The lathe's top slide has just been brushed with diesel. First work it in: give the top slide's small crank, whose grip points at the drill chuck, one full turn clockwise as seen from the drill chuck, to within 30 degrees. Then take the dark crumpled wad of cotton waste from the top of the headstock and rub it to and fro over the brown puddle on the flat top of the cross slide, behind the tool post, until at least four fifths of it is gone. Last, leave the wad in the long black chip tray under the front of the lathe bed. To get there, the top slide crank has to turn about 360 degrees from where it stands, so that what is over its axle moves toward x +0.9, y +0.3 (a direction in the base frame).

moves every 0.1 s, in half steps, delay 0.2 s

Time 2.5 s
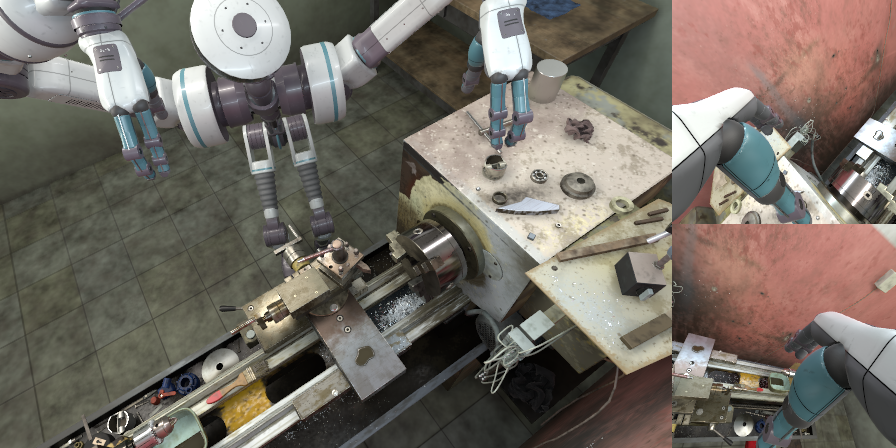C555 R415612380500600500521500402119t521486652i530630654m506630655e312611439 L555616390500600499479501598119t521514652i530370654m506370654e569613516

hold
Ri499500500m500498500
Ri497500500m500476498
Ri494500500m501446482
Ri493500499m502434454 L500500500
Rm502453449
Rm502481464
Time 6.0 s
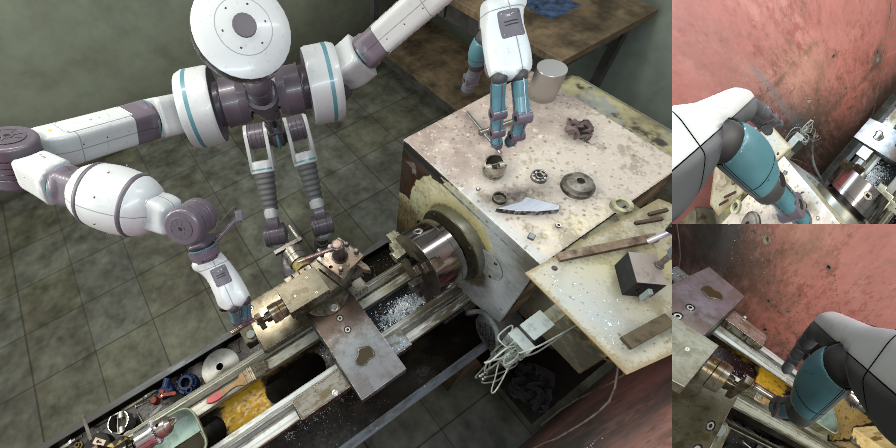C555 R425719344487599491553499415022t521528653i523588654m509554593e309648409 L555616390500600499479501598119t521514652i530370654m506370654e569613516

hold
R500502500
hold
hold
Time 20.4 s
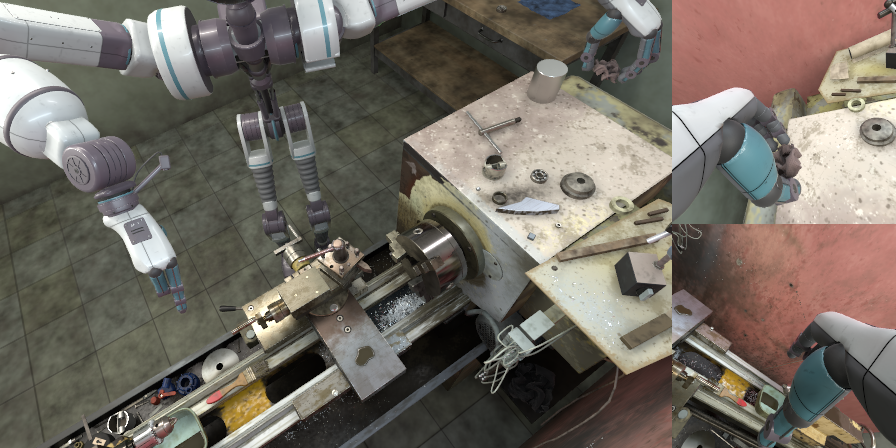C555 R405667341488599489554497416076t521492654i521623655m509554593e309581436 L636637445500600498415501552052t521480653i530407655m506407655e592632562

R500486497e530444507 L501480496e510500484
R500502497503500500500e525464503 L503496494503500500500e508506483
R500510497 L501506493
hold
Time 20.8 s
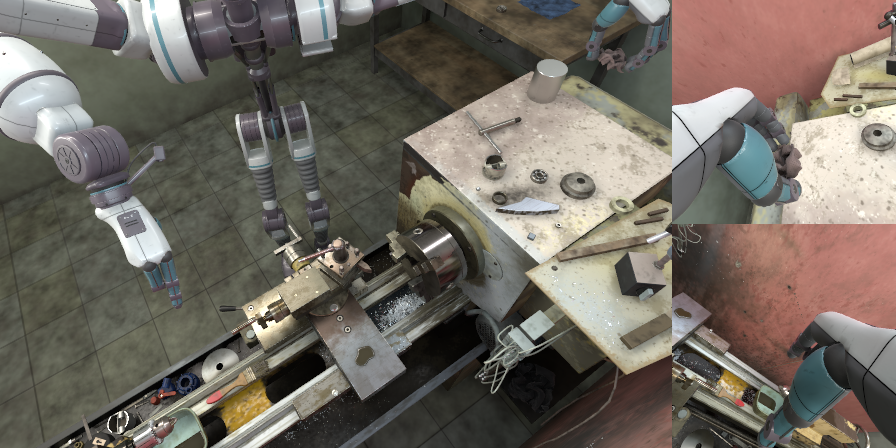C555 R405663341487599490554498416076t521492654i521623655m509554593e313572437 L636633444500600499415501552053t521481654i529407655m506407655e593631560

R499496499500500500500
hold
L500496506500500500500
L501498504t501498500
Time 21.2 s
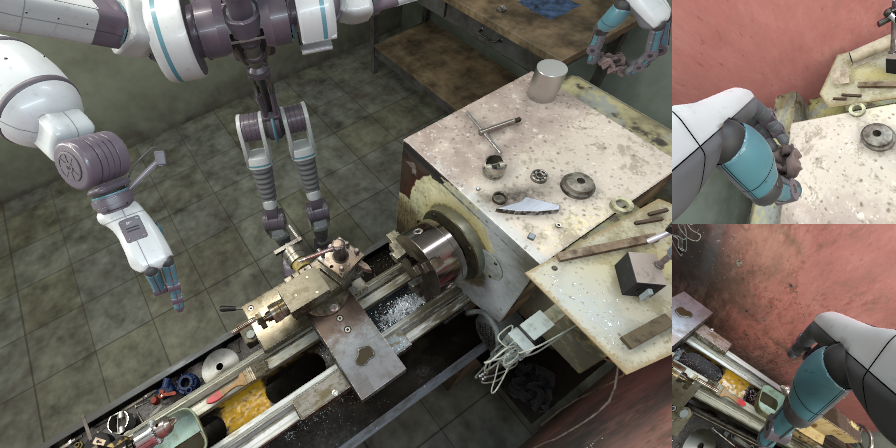C555 R405665340488599491554499416076t521492654i521623655m509554593e315570437 L636634443500600500415500552054t521481654i529407655m506407655e594632558

R496494504e486504506 L494500494t501494499i500503499m500502499
R487492510e472514509 L481502485501498499500t501490499i500505499m500503499
R471484522e445524522 L460502469500496497500t501490499i500506499
R455480537e437524533 L440504458501494496500t500490499i500507499m500504499
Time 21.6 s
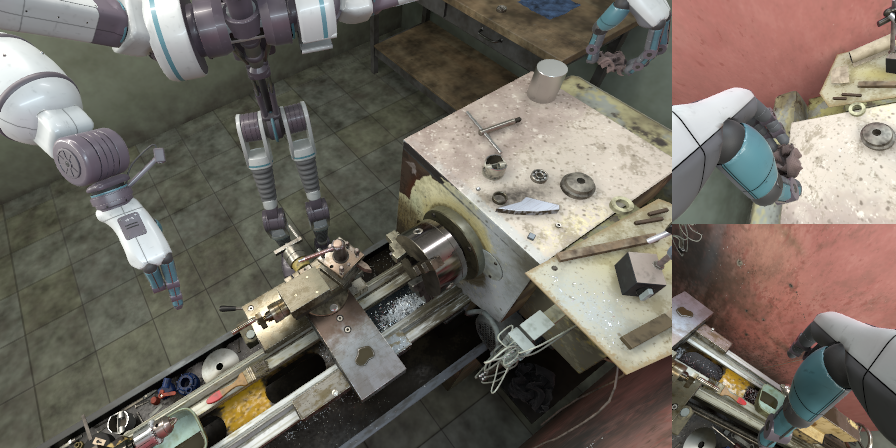C555 R404664341488599491554499416076t521492654i521623655m509554593e314570437 L636634443500600500415500552052t522480653i530407654m506407655e594633557

R442470547e430516552 L422504446501492496500m500505499
R438468554500502500500e431514559 L412508436501490496500
R437468556e428518564 L406510430501490496500e499544390
R438466554 L405508429503490494500e496508410
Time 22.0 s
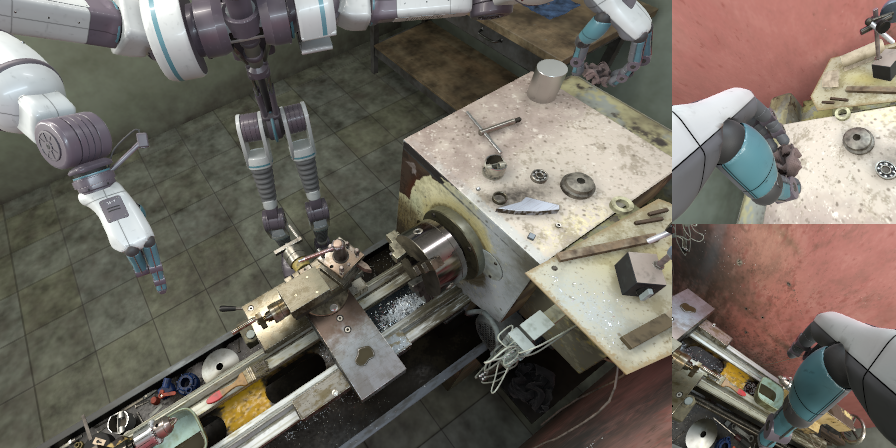C555 R395660349488599490554498416076t521492654i521623655m509554593e303574443 L624635434502600500412502548049t521478653i530409654m506408654e596647543

R442472547 L415504439503490494500e498486436
R452476540 L429504450501492496500t500490498i500506499e498472456
R459482536 L443508458500494497500e500462472
R466478534 L447508459499494499500e498456476
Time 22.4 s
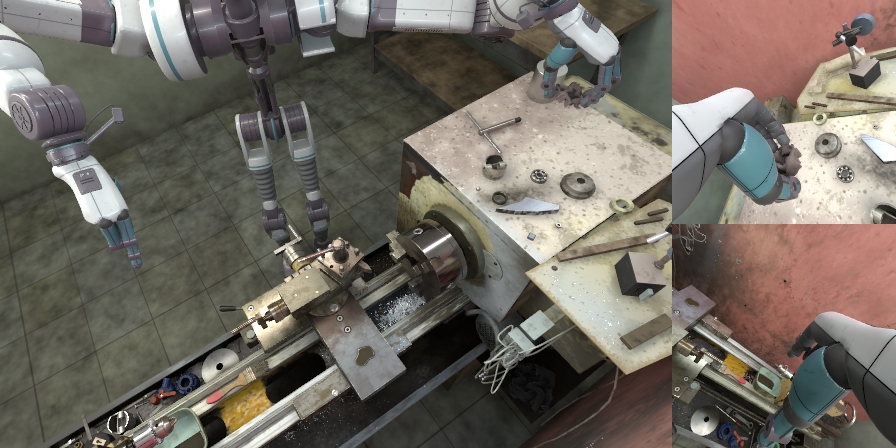C555 R384654359488599490553498415076t521492654i521623655m509554593e289579456 L606637421506600501409505542047t521477653i530410654m506409654e596652524

R465480533 L447508459499494499500e497452475
R462480533 L444504457500494500500t500493499m500504499e495450470
R459482533 L442506457501494499500e494448466
R457480536500502500500 L436506454500494497500t501495500e491446460
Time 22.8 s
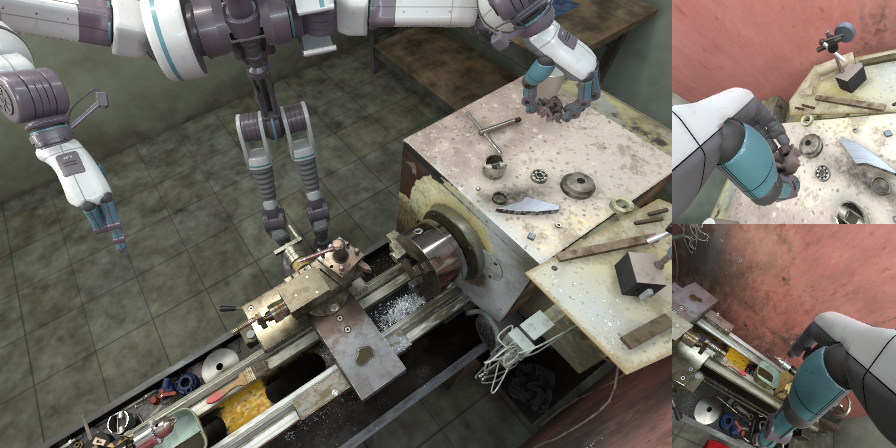C555 R376650366488599490553498415076t521492654i521623655m509554593e281584464 L595639412508600502408507538045t521475652i530410654m506409654e595643518

R455478537 L433508451500494497500i500504500m500503500e488442458
R451476541 L429508447500494497500t500496500m500502500e483434449
R445470547 L422508440501492496500t500496500i500502500m500501500e475426437
R441470551 L410510432500490494500t500498500i500501500e465422421
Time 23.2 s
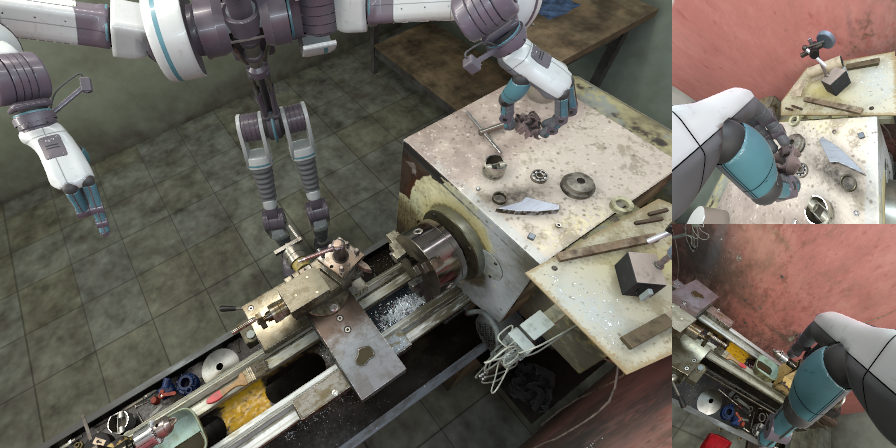C555 R367647373488599490552498415076t521492654i521623655m509554593e272592472 L583640403510599503406508534045t522476653i530411654m506410654e594633510

R441474549 L402512429500490494500t500499500m500501500e457422413
R449478540 L402512429500490494500m501500500e450424411
R465484527 L406514427501490496500t500499500i501500500e443432407
R482488516 L409518427500490497500t500499500m499500500e437444404
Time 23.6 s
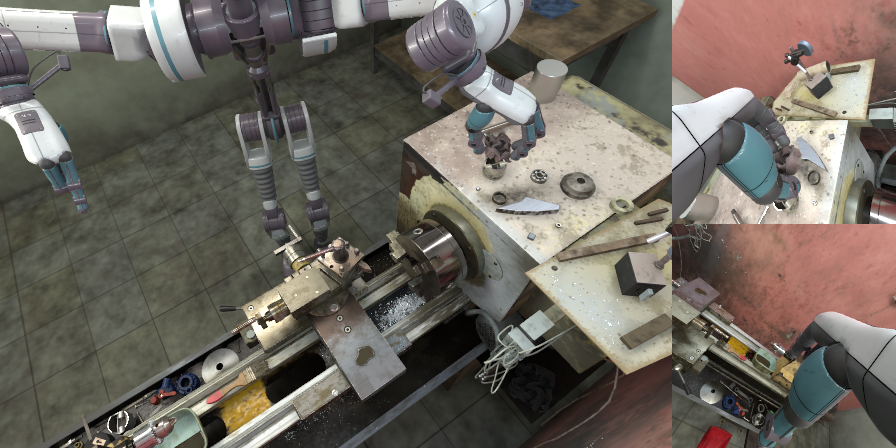C555 R356641383488599490552497415076t521492654i521623655m509554593e262609481 L565642390513599504405512527046t521477653i529410655m506410655e587618496

R494494506 L412524427500490497500m499500500e433446409
R500500503 L410530429500490497500t500499500e421436412
L409532430500490497500i499500500e410428415
L409530430500490497500e399422420
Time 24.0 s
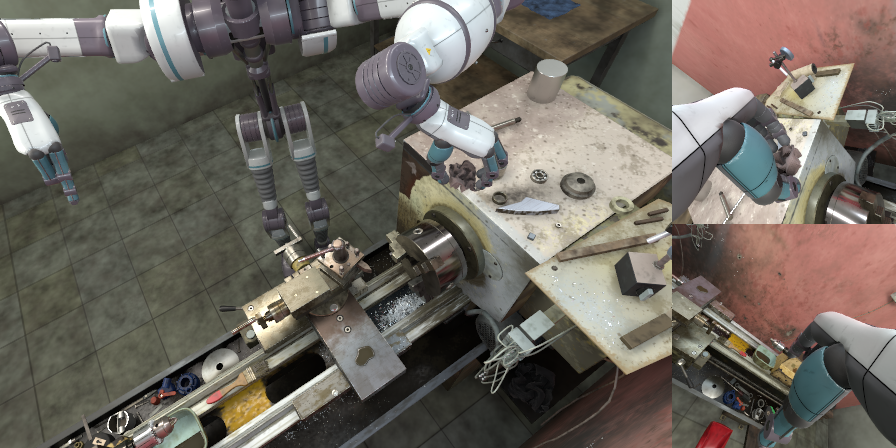C555 R353640386488599490552498415076t521492654i521623655m509554593e260618482 L547646376515599506403514520048t521478653i530410655m506409655e575605477

L412540433499490499500t500499500e390430420
L414544433499488499500i500501500e392452422
L420550433497488500500t500498500e404488420
L424562434497490500500i500502500m500501500e419522420
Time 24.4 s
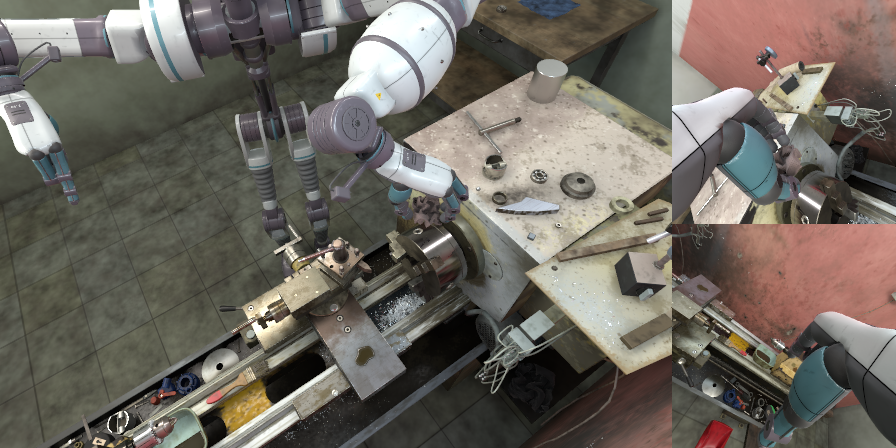C555 R352640386488599491552498415076t521492654i521623655m509554593e260618482 L529653362517598507402516513049t521478653i529409655m506409655e555591460

R501500499 L430570437497490500500e429540424
L433572440497490503500e431546430
L439584445497490503500e437558433
L444586448496492504500i500501499e443558441
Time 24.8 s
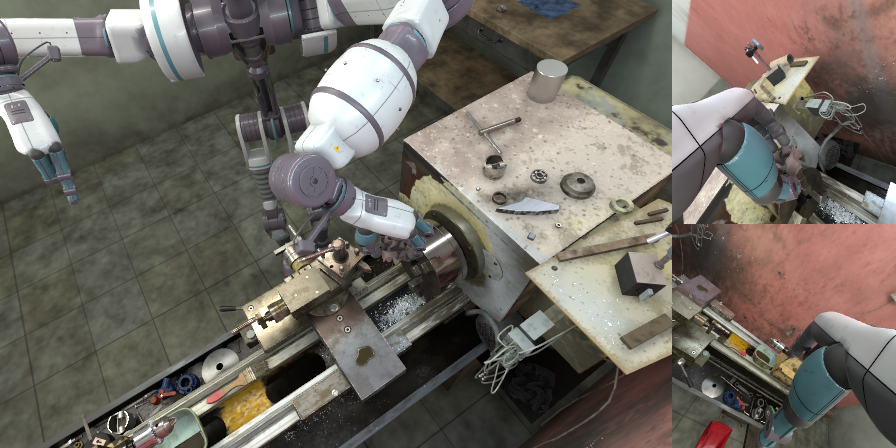C555 R353640386488599491552499415076t521492654i521623655m509554593e260618482 L512668347516598508401515504049t521478654i530409655m506409655e534595441

L451594452496492504500e447562448
L461602457496492504500t500498500e456570454
L470604462494492506500t500496499i500502500m500502499e464570462
L477610469494494509500t501493499i500504500m500503499e476574468
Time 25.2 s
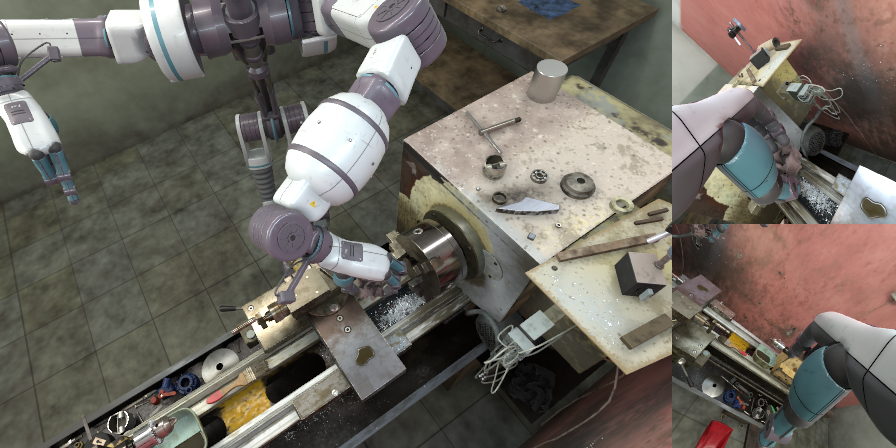C555 R352640386488599491552498415076t521492654i521623655m509554593e260618482 L503684338513599507401513498049t521479654i530409654m506409655e525604432

L486612475494494509500t501492499i500505500e487580476
L490616479494496509500i500505499
L497618483494496509500t500493499i500504499
L504612487494496509500t500495499i500503499
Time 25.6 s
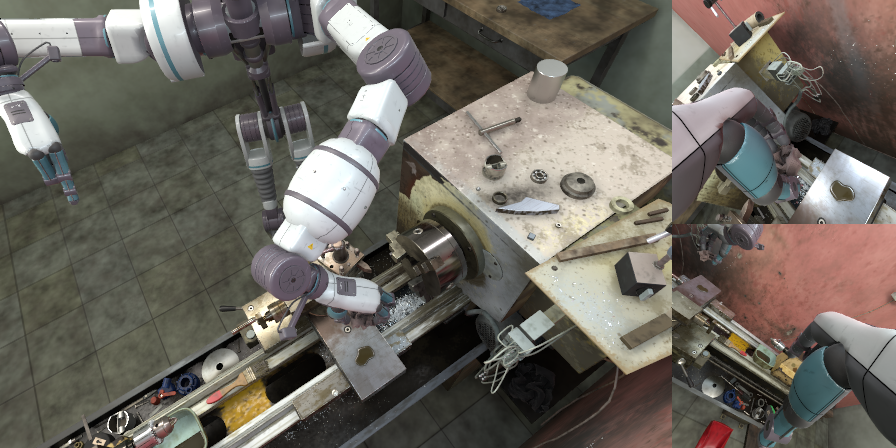C555 R352640386488599491552498415076t521492654i521623655m509554593e260618482 L498706332508600505401508493048t521478653i530410655m505409655e519619425

L507600493494496509500i500502500e506556494
L508578497493498507500t500496500e507540499
L507552499496498504500i500503500e506526500
L506528500497498503500e504516501
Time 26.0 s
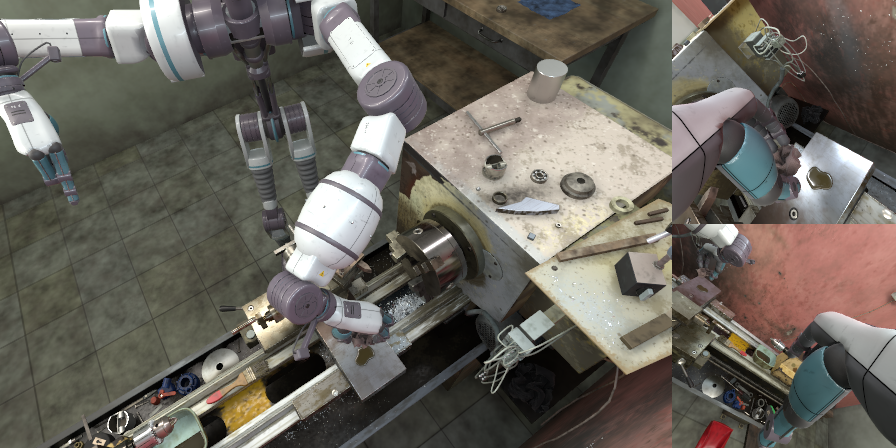C555 R353640386488599491552498415076t521492654i521623655m509554593e260618482 L498727329502600502401502490047t521477653i530410655m505409655e518634422

L501516501t500497500i500502500m501501500
Li500501500
Lt500498500
hold
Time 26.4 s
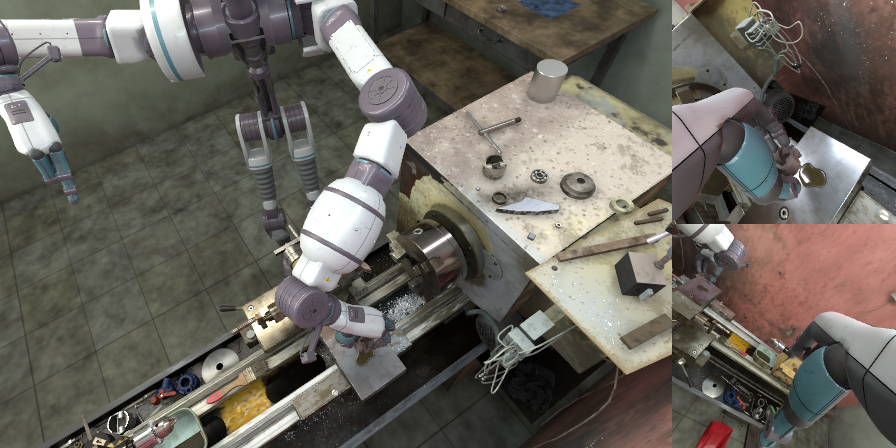C555 R352639386488599490552498415076t521492654i521623655m509554593e260618482 L499733329500600500401500489047t521478653i530410655m506409655e519638422

Lt500499500i500500499
L500506497
L501520493m500501500
L500540486t500497499i500502500
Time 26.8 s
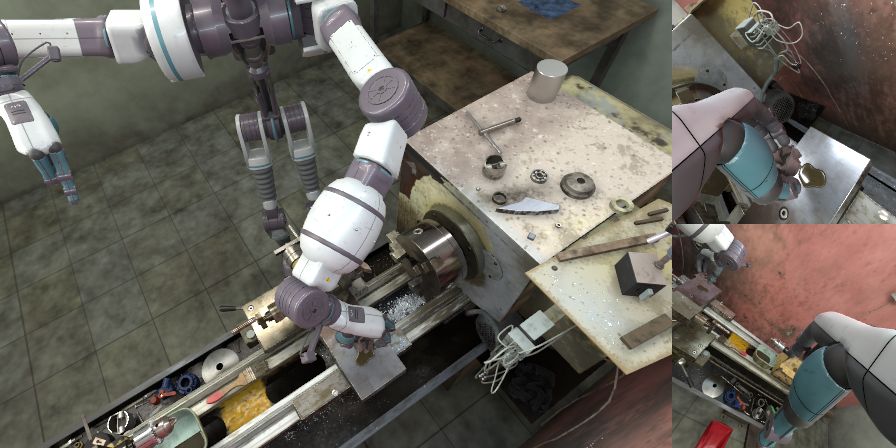C555 R352640386488599491552498415076t521492654i521623655m509554593e260618482 L499733329500600500401500489048t521478654i530409654m506409655e519638422

L503558480t500494499i500504500m500502499
L500568480t500493499m500503499
L501572487t500493499i500504499e472546492
L500558494e480538497
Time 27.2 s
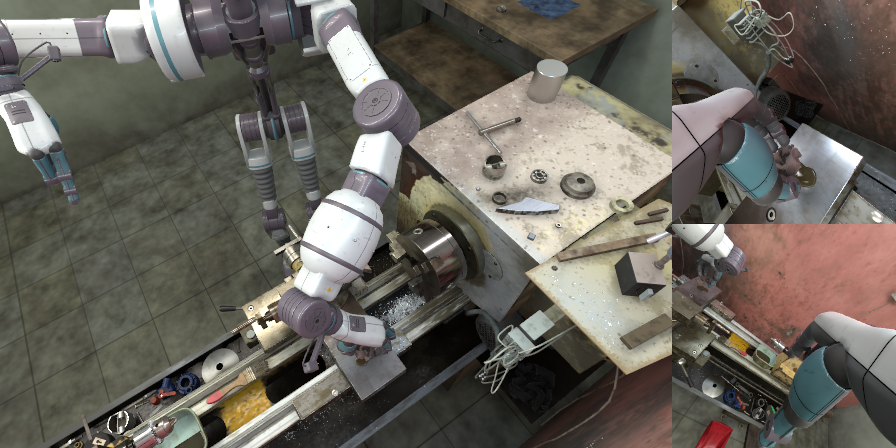C555 R352640386488599491552498415076t521492654i521623655m509554593e260618482 L499744326500600501401500489048t521478653i530410654m506409655e514647421

L500538497t500494499e492530500
L500520500i500503500e500520503
Le501510501
hold
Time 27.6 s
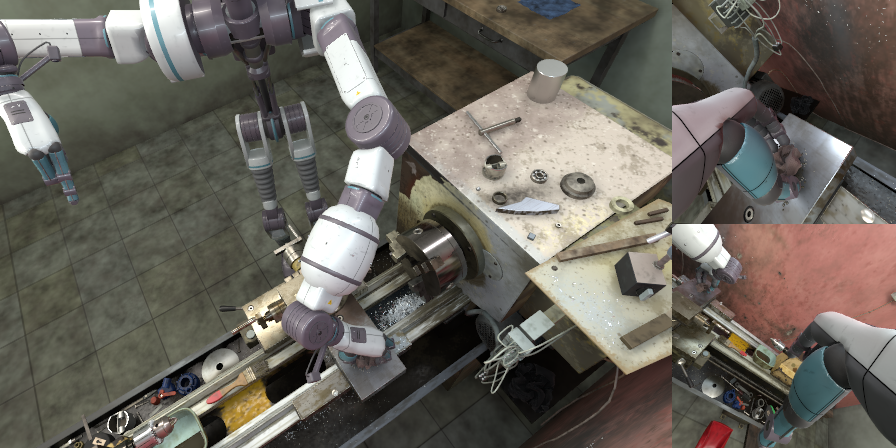C555 R352639386488599491552498415076t521492654i521623655m509554593e260618482 L499752325500600501401500489046t521477653i530410654m506409655e511653420

hold
Lt501496500
Li500502500m500502500
hold
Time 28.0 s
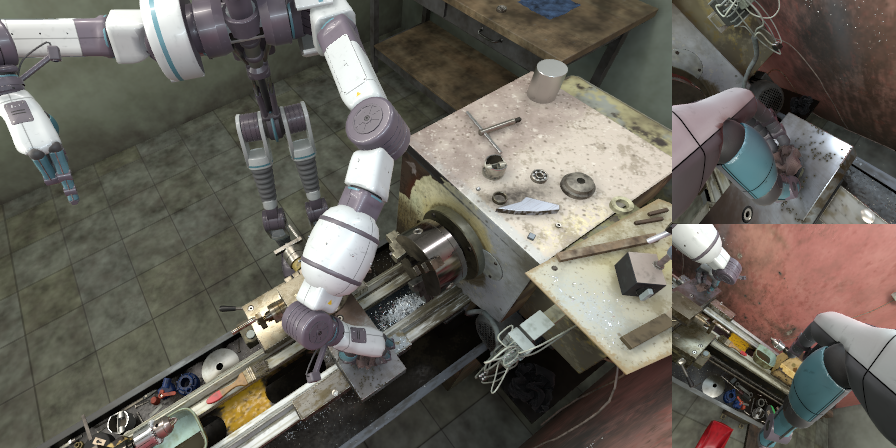C555 R352640386488599491552498415076t521492654i521623655m509554593e260618482 L499752325500600500401500489046t521477653i530410654m506409654e511654420

Lt500496500m500501500
Lt500497500i500501500
L501504496500502500500
L506502489500506500500
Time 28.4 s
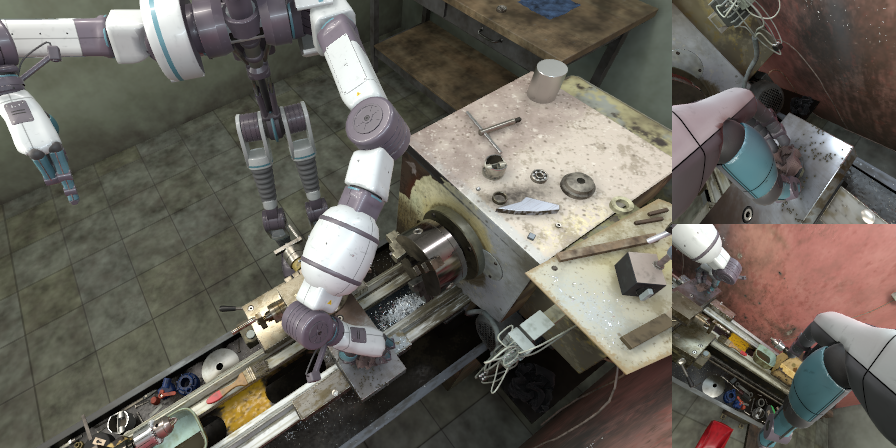C555 R352640386488599491552498415076t521492654i521623655m509554593e260618482 L500752325500600500401500489048t521478653i530410655m506409654e511654420

L508502480499510501500
L511502477499518501500t500495499
L504502490499520501500
L487502519500516500500
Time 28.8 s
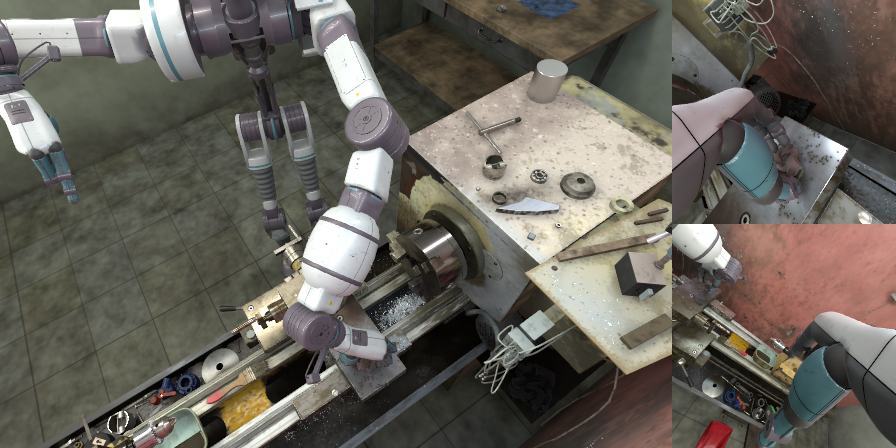C555 R352640386488599491552498415076t521492654i521623655m509554593e260618482 L501752323500600500400500494049t521479654i530410655m506409654e511654420

L475502540499512501500t500493500i500503500
L474502541499510501500t500493499i500504499m500503499
L487502521501510501500
L507502484501508501500t501495499i500503499m500502499
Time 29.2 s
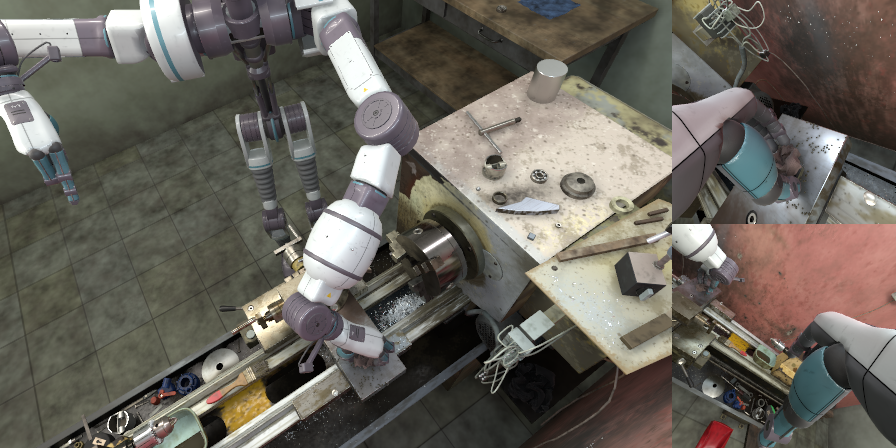C555 R352640386488599491552498415076t521492654i521623655m509554593e260618482 L498752327501600500400501505048t521477653i530410655m506409655e516651421

L525502454501506501500t501496500m500502500
L535502439501506501500t501495500i500503500
L533502437500506500500t500494500i499504500
L531502437497506500500
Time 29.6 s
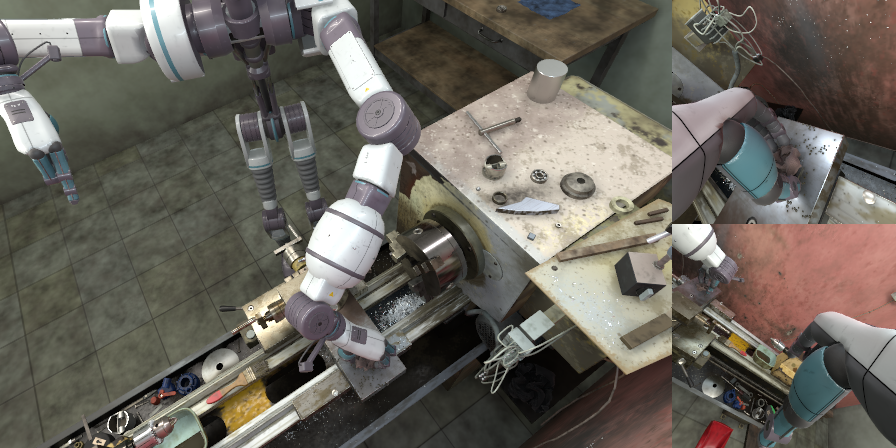C555 R352639386488599491552498415076t521492654i521623655m509554593e260618482 L500753323500600500400500510047t522477653i530410654m506410654e517652422

L514504443497504500500t500495499
L484502451t500496499i501502500
L454504467
L439504491t500498500i500501500
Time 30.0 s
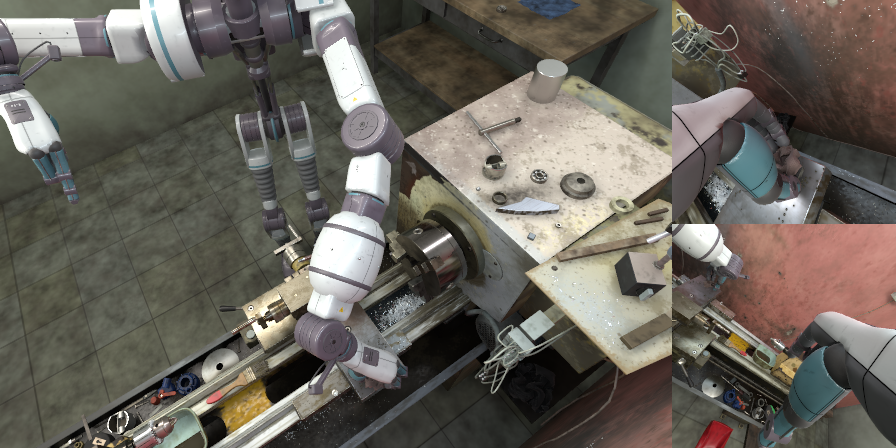C555 R353639386488599490552498415076t521492654i521623655m509554593e260618482 L504753310500600501401499513046t521477653i529410655m506410654e504659419

L441504518m500501500
L449504540500498500500t500499500
L458504554500496500500
L461504560501494501500
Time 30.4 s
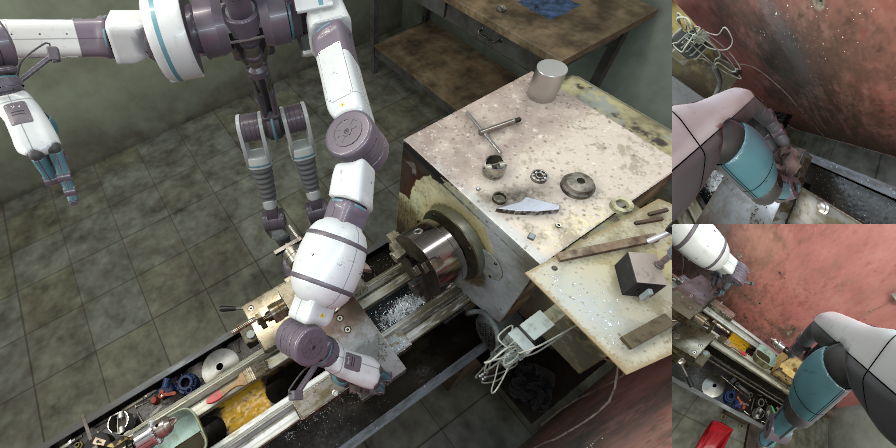C555 R352640386488599491552498415076t521492654i521623655m509554593e260618482 L494753311501600500401501513048t521478653i529410655m506409655e500660418

L465504561501496501500t500496500
L477504561501496501500i500502500m500502500
L499502558501496501500t500495500
L529502548503494503500
